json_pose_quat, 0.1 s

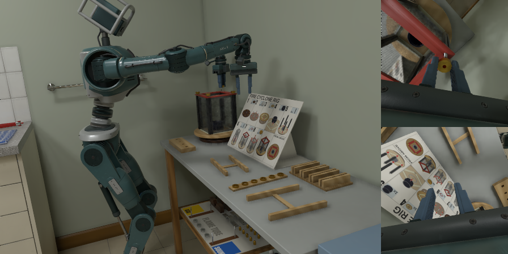R 628 -209 1065, 0 0 -100, -99 11 0, 36. L 611 290 1044, 0 0 -100, 69 73 0, 23. Base. Camera 321 -1581 1251, 4 97 -23, 99 -6 -8
{"right": {"position": [0.628, -0.209, 1.065], "rotation": [0.000, -0.669, 0.744, 0.001], "gripper": 0.036}, "left": {"position": [0.611, 0.290, 1.044], "rotation": [0.002, 0.370, 0.929, -0.001], "gripper": 0.023}, "base": [0.000, 0.000, 0.000]}

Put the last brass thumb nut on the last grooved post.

{"left": {"position": [0.606, 0.293, 1.042], "rotation": [0.002, 0.354, 0.935, -0.001], "gripper": 0.000}}
